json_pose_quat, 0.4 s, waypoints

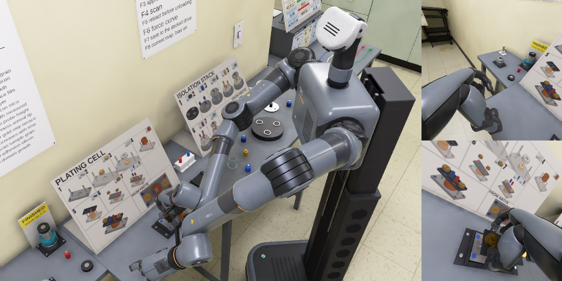R 586 86 57, 0 0 -100, 51 -86 0, 16, tips 14 24 108, 26 67 109, 6 45 64, -14 43 56. L 637 309 129, 24 -60 -77, -86 -49 12, 23, tips 17 -19 108, 26 -73 109, 6 -44 75, -13 -41 67. Base. Camera 505 948 1167, -6 -74 -67, -100 8 0
{"right": {"position": [0.586, 0.086, 0.057], "rotation": [0.001, 0.964, 0.266, 0.002], "gripper": 0.016, "thumb": [0.014, 0.024, 0.108], "index": [0.026, 0.067, 0.109], "middle": [0.006, 0.045, 0.064], "ring": [-0.014, 0.043, 0.056]}, "left": {"position": [0.637, 0.309, 0.129], "rotation": [0.216, 0.823, -0.454, 0.263], "gripper": 0.023, "thumb": [0.017, -0.019, 0.108], "index": [0.026, -0.073, 0.109], "middle": [0.006, -0.044, 0.075], "ring": [-0.013, -0.041, 0.067]}, "base": [0.000, 0.000, 0.000]}

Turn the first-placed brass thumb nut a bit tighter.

{"right": {"position": [0.586, 0.087, 0.057], "rotation": [0.001, 0.962, 0.274, 0.002], "gripper": 0.022, "thumb": [0.017, 0.020, 0.108], "index": [0.026, 0.073, 0.109], "middle": [0.006, 0.044, 0.074], "ring": [-0.013, 0.041, 0.065]}, "left": {"thumb": [0.018, -0.019, 0.108], "index": [0.027, -0.073, 0.109], "middle": [0.006, -0.044, 0.074]}}
